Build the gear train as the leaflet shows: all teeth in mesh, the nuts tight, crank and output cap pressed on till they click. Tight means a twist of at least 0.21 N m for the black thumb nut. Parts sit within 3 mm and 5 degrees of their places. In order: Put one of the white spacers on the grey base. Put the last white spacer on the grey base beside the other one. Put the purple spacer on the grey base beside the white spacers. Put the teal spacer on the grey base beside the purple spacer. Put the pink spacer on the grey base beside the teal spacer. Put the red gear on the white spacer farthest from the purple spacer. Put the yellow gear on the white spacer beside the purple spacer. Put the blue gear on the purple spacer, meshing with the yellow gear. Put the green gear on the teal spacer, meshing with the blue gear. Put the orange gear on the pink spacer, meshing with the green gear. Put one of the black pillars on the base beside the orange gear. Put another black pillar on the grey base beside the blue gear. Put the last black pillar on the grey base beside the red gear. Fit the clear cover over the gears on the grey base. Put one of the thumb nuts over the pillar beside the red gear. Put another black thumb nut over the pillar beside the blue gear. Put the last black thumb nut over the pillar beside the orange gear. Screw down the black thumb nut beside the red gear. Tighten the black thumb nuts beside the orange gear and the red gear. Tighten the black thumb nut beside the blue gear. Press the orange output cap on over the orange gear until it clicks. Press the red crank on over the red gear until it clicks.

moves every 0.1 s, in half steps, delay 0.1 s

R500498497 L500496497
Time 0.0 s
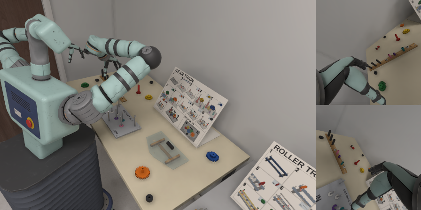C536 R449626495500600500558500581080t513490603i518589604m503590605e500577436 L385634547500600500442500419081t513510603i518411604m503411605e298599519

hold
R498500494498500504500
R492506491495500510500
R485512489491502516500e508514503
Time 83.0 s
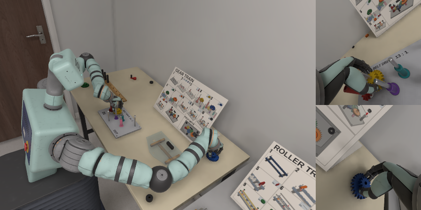C536 R587694419500600500586500551026t513520604i521559605m505558605e513657356 L454688494501600503446503416039t512486605i521435605m505436606e403630536

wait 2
Lm500501500
L497494500
L497484500
L499472499
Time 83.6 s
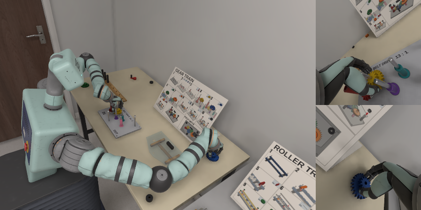C536 R587694419500600500586500551026t513520604i521559605m505558605e513657356 L454687495501600503446503416042t512488605i521434605m505434606e403628536

L500450500
L499430501t500499500
L497422500
L499424499
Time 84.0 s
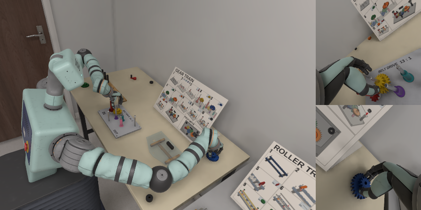C536 R587694419500600500586500551026t513520604i521559605m505558605e513657356 L454677495501600503446503416042t512488605i521434605m505434606e401622535

Rt502510498i498494499 L499440499e491474492
L499458499501500501500
L499476501
L499486501
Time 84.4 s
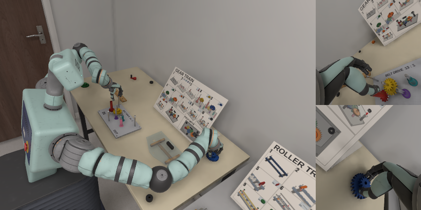C536 R587694419500600500586500551026t513520604i520559605m505558605e513657356 L454664495500600503446503416041t512487605i521434605m505434606e397613533

L499492499
L499494499
hold
hold
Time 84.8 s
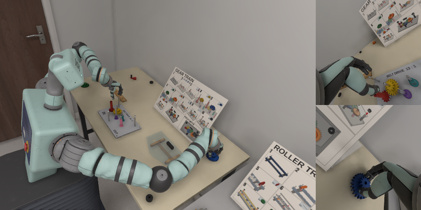C536 R587694419500600500586500551026t513520604i520559605m505558605e513657356 L454662495500600504446503416041t512487605i521434605m505434606e397612533

hold
L497488500
L497478500
L499474499
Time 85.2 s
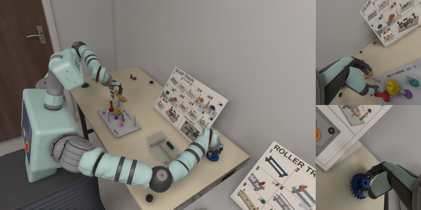C536 R587694419500600500586500551026t513520604i520559605m505558605e513657356 L454660495500600503446503416041t512487605i521434605m505434606e396611533

L499476499
L497482500
L499488501
L499492501
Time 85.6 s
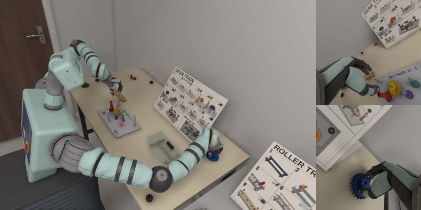C536 R587694419500600500586500551026t513520604i520559605m505558605e513657356 L454657495500600503445503416041t512487605i521434605m505434606e395609532

hold
hold
Rt500510498
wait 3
L496500498497504503500
L495504497491510508500
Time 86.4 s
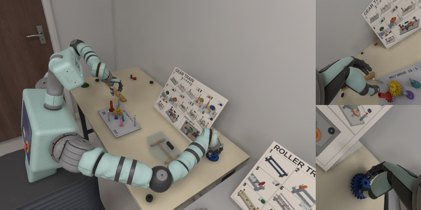C536 R587694419500600500586500551026t513520604i520559605m505558605e513657356 L454656495500600503445502416041t512487605i521434605m505434606e395609533

L493506498487516512500e492536518
L489510502482522516500e487552522
Re501508507 L484510503479528519500e477558526
L483508507475534517500e467562526
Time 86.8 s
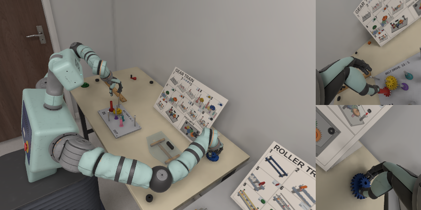C536 R587694419500600500586500551026t513520604i520559605m505558605e513657356 L452658494491599494436490424041t512487605i521434605m505434606e392616536

L479504513472540514500e457564524
L473504521474544510500e448566522
L471500531476546503500e441568518
L468494539478548496500e433560511
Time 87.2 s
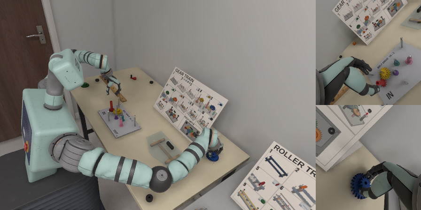C536 R587694420500600500586500551026t512520604i520559605m505558605e513657356 L447660498476595479417468454041t512487605i521434605m505434606e379633542

L463490546482548489500e426548504
L463486549490546485500e425536500
L462482550496546480500e430526493
L462480550501544477500e437516489
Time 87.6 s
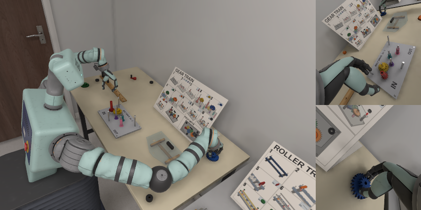C536 R587694420500600500586500551026t512520604i520559605m505558605e513657356 L440658506476594476405472486041t512487605i521434605m505434606e365639542

L465478547509540476500e441508488
L469476541513536478500e453502489
L474476534514532480500e460492488
L479476527515528481500e465486488
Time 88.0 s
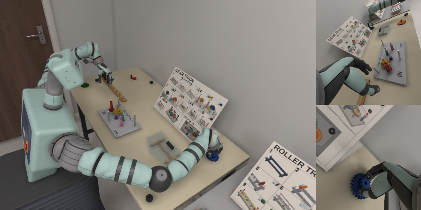C536 R586694420500600500586500551026t512520604i520559605m505558605e513657356 L432653518489599488402492519041t512487605i521434605m505434606e349641538

L483478520514524485500e475486493
L488482513512518489500e484486491
L491488508509512492500e489488494
hold
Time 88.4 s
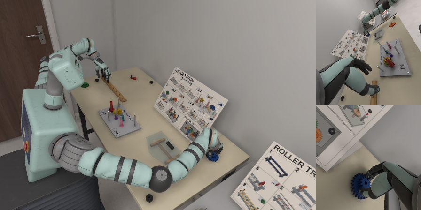C536 R586694420500600500586500551026t512520604i520559605m505558605e513657356 L429649523500600499406500534041t512487605i521434605m505434606e344639536

hold
hold
R499484499 L488504511501502501500t500503500i499497500m500497500
R499466499t502510498i499493498m500497499 L476512524
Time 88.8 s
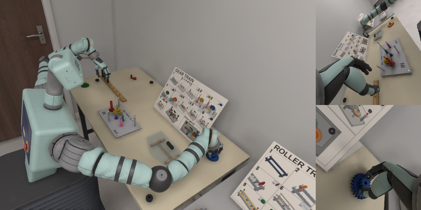C536 R586694420500600500586500551026t512520604i520559605m505558605e513657357 L429649523500600500407500535041t512487605i521434605m505434606e344639536

R496438501t502508498i499494498m500498499 L459522539500504500500
R490416504t502507499i499495499m500499500 L444532555500506500500i500499500
R470418511500496500500 L435538565500508500500
R452432521500490500500 L433542570501508501500
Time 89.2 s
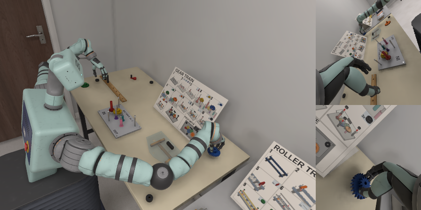C536 R585680420500600500586500551026t513520604i520559605m505558605e514650356 L419655534501600500408501539046t512490605i520431605m505431606e338653533

R447458525500480500500e499482490 L433542570501508501500
R445480525500470500500t501508498i499494498m500497499 L433542570501508501500
R433490530501466501500t501510498i499493498m500496499 L436542570501506504500e491526490
R418494538500464503500 L435542571501506504500
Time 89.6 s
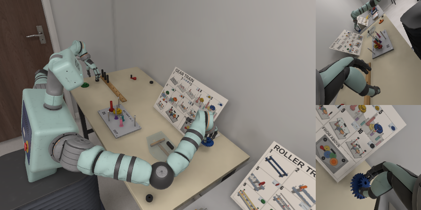C536 R573672426501600500576499566026t513520604i520559605m505558605e514648352 L404665550501600499411501545047t512490605i520431605m505431606e333662529

R411496541499464501500 L433542570503508503500
R410494543501464501500 L433542570503508503500
R410494543501464501500 L435540568501508501500
R410496543500462503500 L439540564501506501500
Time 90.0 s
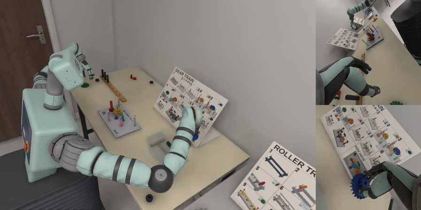C536 R553671435501600500555500583026t513520604i520559605m505557605e513649351 L390675566500600499413501550047t512490605i520431605m505431606e332663528

R411496541500462503500 L455540548503504503500e507496505
R411496541501464501500 L471538528503504503500
R411494541501464501500 L487526512
R410494543500464503500 L496514501
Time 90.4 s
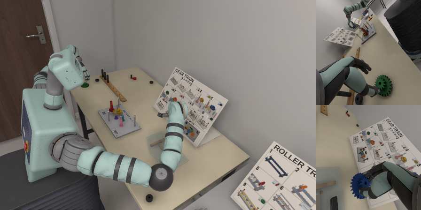C536 R534670445501600500530500595026t513520604i520559605m505557605e514650355 L381685575500600499415500553047t512490605i520431605m505431606e333663529

R410494543500464503500 L500506497
R410494543501464501500 L500500497
R410494543501464501500
R411494541501464501500
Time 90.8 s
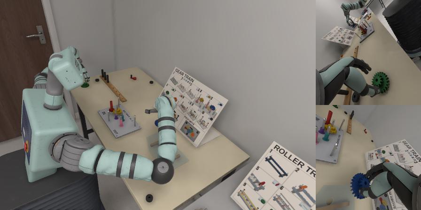C536 R514670455501600500503500600026t513520604i520559605m505557605e515651364 L381686576499600500415499553047t512490605i520431605m505431606e333664528

R411494541501464501500
R411494541500464503500e497514566
R411492541500464503500
R413492540500464500500
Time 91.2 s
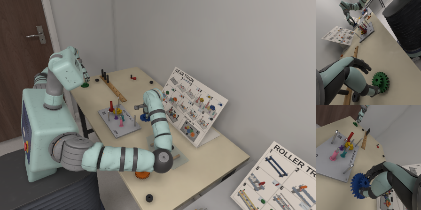C536 R496669463500600499479501598026t513520604i520559605m505557605e515652374 L381686576499600500415499553047t512490605i520431605m505431606e333664528

R413494540500464500500
R411494541501464501500t500510498
R410494540501466501500
R414492539501466501500
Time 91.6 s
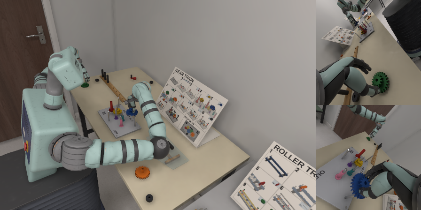C536 R474668474500600499450501586026t513520604i520559605m505557605e511652395 L381686576499600500415499553047t512490605i520431605m505431606e333664528

R418492538501466501500
R426496534503468500500e465510569
R446504524503478500500
R470512511501490501500
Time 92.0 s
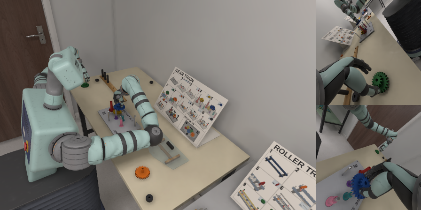C536 R456668482500600500430501571025t512520604i520559605m505557605e504653409 L381686576499600500415499553047t512490605i520431605m505431606e333664528

R487514501
R496510498
R499504499
R500500497
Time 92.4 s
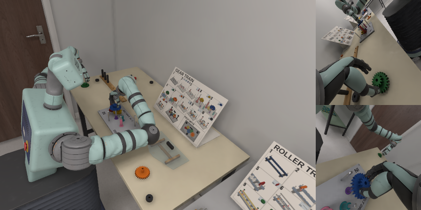C536 R454671483500600500428500570026t512520604i520559605m505557605e503655409 L381686575499600500415499553047t512490605i520431605m505431606e333664528

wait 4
R499496496 L499496496
hold
hold
R502498496501502499500 L502504496
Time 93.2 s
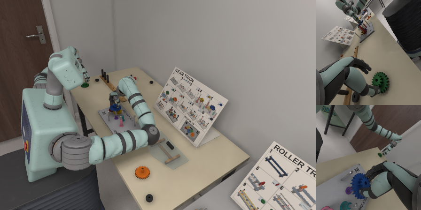C536 R454671483500600500428500570026t512520604i520559605m505557605e503655409 L381686575499600500415499553047t512490605i520431605m505431606e333664528

R502498496504504496500 L502514496500500497500t500497500i500503500m500503500
R500498497506504498500 L502522496t500491500i500508500m500509500
R499498496504504499500 L499526496t500488500i500512500m500512500
R499502496 L499520496t500491500i500508500m500508500
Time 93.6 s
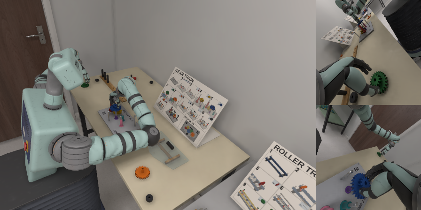C536 R454671483501600502430499571025t512520604i520559605m505557605e504656408 L381690575500600500415500553041t512488605i520434605m505434606e333667528

R500508497 L500514497t501496499i500502500m500503499
R499510499 Lt501493498i500502499m500503498
R499510499 Lt501488497i499503499m500504498
R500506497t502508498m501498499 Li499504499
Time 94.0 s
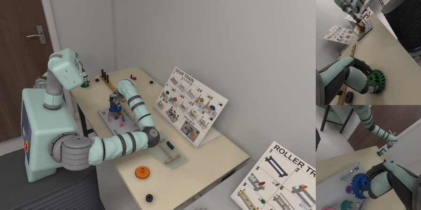C536 R454674483502600503431499572025t512520604i520559605m505557605e504658407 L381694575500600500415500553028t513481604i520441605m505441605e334670527

Rt502506499i500495499m501499500 Li499505499m500506499
hold
hold
R500506497m500498499
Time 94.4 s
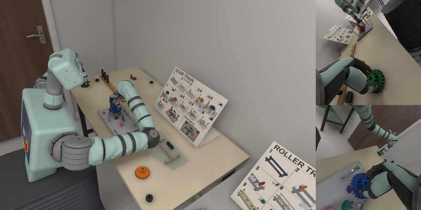C536 R454674483502600503431499572026t512520604i520560605m506558606e504658407 L381694575500600500415500553027t513480604i520441605m505441605e334670527

R500518497
R499526496
R499530496501500499500t502508498i498493499m500497499
R499524496t502509498m500496499
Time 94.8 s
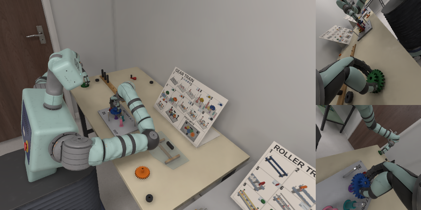C536 R454679483502600503431499572026t512520604i520560605m505558605e503663406 L381694575500600500415500553027t513480604i520441605m505441605e334670527

R499516496t502507498i499494499m500497499
R497512497t500502500i500498500m500499500
R497510497t500499500i501500500m500501500
R499504496t500498500i500501500m500502500
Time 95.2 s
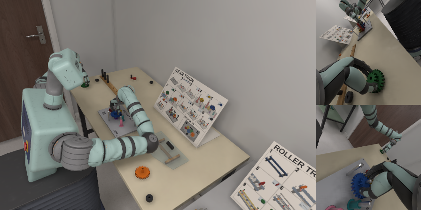C536 R454684483502600504431499572027t512520604i520561605m505559605e503665405 L381694575500600500415500553027t513480604i520441605m505441605e334670527

Rt500498500i500502500m500502500
Rt501497500i500502500m500503500
R499498499t501494500i500506499m500506499
Rm500507499
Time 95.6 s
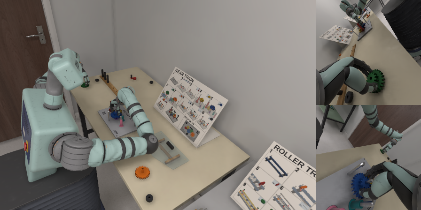C536 R454684483502600504431499572032t512518604i521563606m505562606e503665405 L381694575500600500415500553027t513480604i520441605m505441605e334670527

Ri500503500m500504500
R500494497i499500500 L499496499
R500480497 L497482497
R500464497m500499500 L499464496
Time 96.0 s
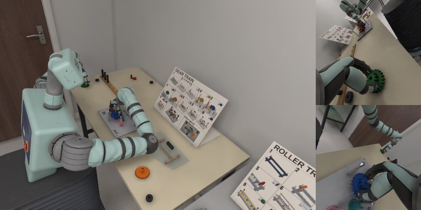C536 R454684483502600504431499572041t512513604i520567605m505567605e503665405 L381694575500600500415500553027t513480604i520441605m505441605e334670527

R502440487e508466503 L500436494
R510426472t500503500i500498500m500497500e516458494 L505416490
R526452442499506501500t500505500i500496500m500495500e528472456 L523416477500494500500
R539484415499512501500i500496500m500495500e536496420 L542430463500488500500
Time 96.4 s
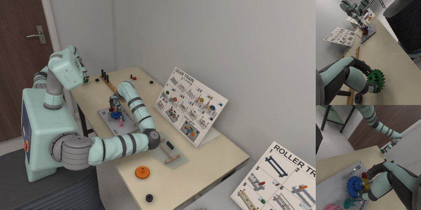C536 R455673480502600504431499572040t512513604i520566605m505566605e505658405 L382681575500600500415500553027t513480604i520442605m505441605e332661529

R544500402499512501500t500504500i500496500m500496500e534508403 L561454448500480500500t499489498i500504499m500506498e503508500
R546506401499512501500t500499500i500501500m500499500e526510397 L573478438500472500500e506528498
R546508404496512501500t500503500i500499500m500498499e519506392 L578490434499470499500e509528498
R544508402496512501500t500501500m500499500e510504387 L579492433500472497500e513522502
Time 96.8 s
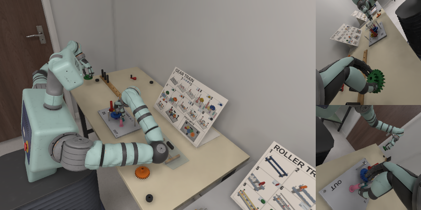C536 R466672458502600504439498579032t513517604i520563605m505561605e514658378 L397671563499600501407499537026t512480604i520442605m505441605e332661528

R544506402499510501500i500499500 L578492431500472497500e515514505
R544508402499510501500t501505499i500497500m500497500 L579492430497472497500e519504510
R544508399496512501500t500499500i500500501m500501500 L578492425497472497500e522494513
R544508399496512501500t500504500i500499500m500498500 L576492422500472497500e522482515
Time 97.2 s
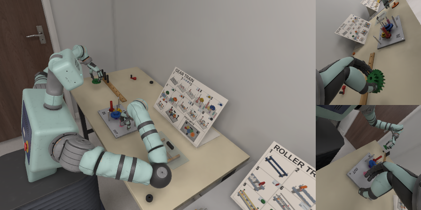C536 R477674437501600503446498584027t513520604i520561605m505559605e512658350 L415670548499600500401499516026t511480604i520442605m505441605e335661530

R544508402497510500500t500498501i500499500m500501500 L571492421500472497500e529468520
R544508402496510501500 L570492419500472497500t502490498e531452523
R546508401496512501500 L567492416500472497500e540430524
R546508401497512500500t500499500e424476399 L565492413500474497500e549418526
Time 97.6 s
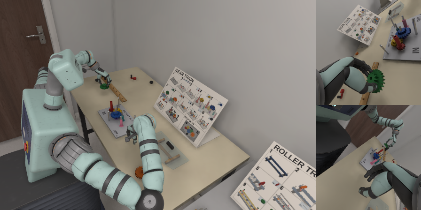C536 R487676415501600501453499588027t513520605i520560605m505559605e499652323 L432669531499600501400499494026t512480604i520442605m505441605e342649535

R544508402499512501500e426500419 L558494411499474496500e571440526
R542510409497510503500e436522439 L553494413497472497500e600484529
R533518431496508501500 L555492411497472497500e629508528
R520526456496506498500 L555492408500474497500e645504519
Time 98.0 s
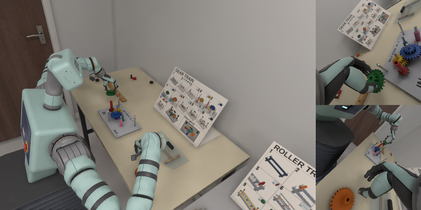C536 R497678395500600501461499592028t513519605i520560605m505560605e485656308 L445668511499600500404499473026t513480604i520442605m505441605e363642542

R509522476 L551492407500476497500e654492499
R502514490 L550490405500474497500e654476484
R497506497 L548490407500474497500e648456465
R496502498 L546492414499476499500e629454455
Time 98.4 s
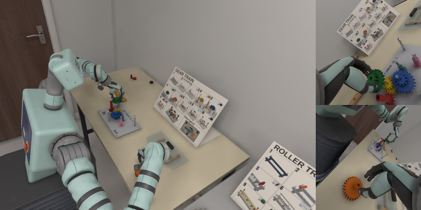C536 R499683391500600500462500593028t513519605i520560605m505560605e483659307 L456668494500600501410500456026t513480604i520442605m505441605e389639541

L532500437499482499500
L517510461499488499500
L507512483
L500510497
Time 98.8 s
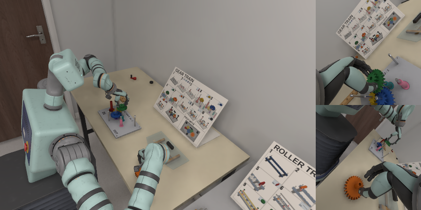C536 R499683391500600500462501593028t513519605i520560605m505560605e482659307 L464669479500600501417501444026t513480604i520442605m505441605e411631532

L497506500
hold
hold
hold
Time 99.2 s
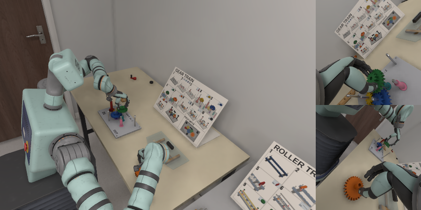C536 R499683391500600500462501593028t513519605i520560605m505560605e482659307 L464671479500600501417501444026t513480604i520442605m505441605e412632532

hold
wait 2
L496498501
R497496503 L496498504
L496498504
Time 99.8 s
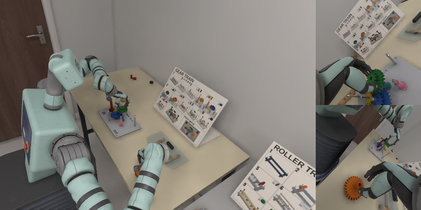C536 R499683391500600500462501593028t513519605i520560605m505560605e483659307 L464671479500600501417501444026t513480604i520442605m505441605e411632533

R496496501
hold
hold
R496508501 L497498500504504502500
R493520501501500501500t500503500i500498500m500498500 L497500500507508502500
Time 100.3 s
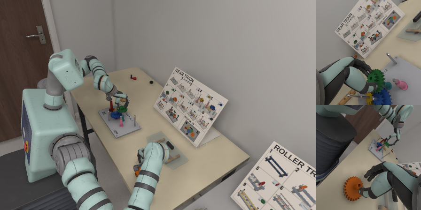C536 R498683392500600500462501593028t513519605i520560605m505560605e483660307 L464671479500600501417501444026t513480604i520442605m505441605e411632533

R494528500t500505500i500496500m500496500 L497502500507508502500
R496532501t500505500i500496500m500496500 L496502498505508503500
R496524501t500505500i500496500m500496500
R497516500t500504500i500496500m500496500 L497500500
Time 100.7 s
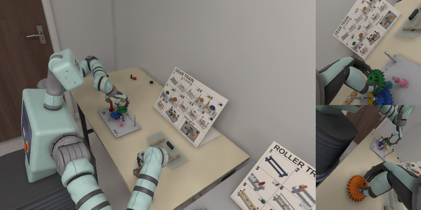C536 R498691392499600500462500593020t513523605i520556605m505556605e481665307 L464672479498600506414501449026t513480604i520442605m505441605e412633532

Rt500504500i500496500m500496500 L497502500
R497498500t500504500i500496500m500496500 L497506500
Rt500505500i500495500m500495500 L497508500
Rt500505500i500495500m500495500 L497508500
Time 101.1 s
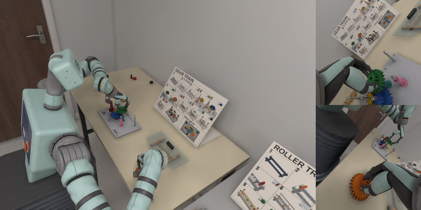C536 R498692392500600500462500593011t513527605i520551605m505552605e480665307 L464673479498600506414501449026t513480604i520442605m505441605e412634532

Rt499500500i500495500m500501500 L497504500
Rt500504499i500499500m500499499
R497498500t500509497i499498499m500496498
Rt501511496m500495498
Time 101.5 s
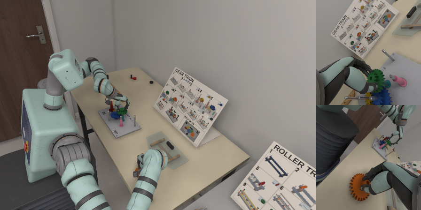C536 R498692392500600500462500593009t513528605i520548606m505551605e480665307 L464675479498600506414501449026t513480604i520442605m505441605e412635532

Ri499497498 L497498500
Rt501509497i500496498m500494498 L496508501
L496518501e501530501
L497520500
